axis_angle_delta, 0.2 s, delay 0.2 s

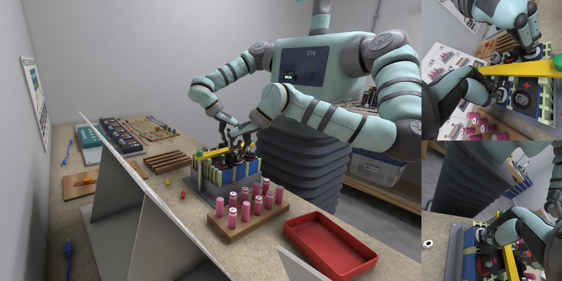R 365 -51 122, 0 0 -100, -78 63 0, 1, tips 14 29 104, 13 49 106, 6 37 54. L 416 54 121, -1 0 -100, -77 63 1, 1, tips 12 -30 104, 13 -50 105, 6 -37 54. Base. Camera 822 482 378, -54 -77 -34, -82 57 2

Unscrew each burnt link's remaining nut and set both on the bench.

right position: 0.0 0.0 0.1; rotation: -0.05 -0.01 -1.00 7.6; gripper: 0.4; thumb: 0.0 -0.2 0.0; index: 0.0 0.2 0.0; middle: 0.0 0.0 0.0
left position: 0.0 0.0 0.0; rotation: 0.04 -0.02 -1.00 7.5; gripper: 0.3; thumb: 0.0 0.2 0.0; index: 0.0 -0.2 0.0; middle: 0.0 0.0 0.0
base: 0.0 0.0 0.0
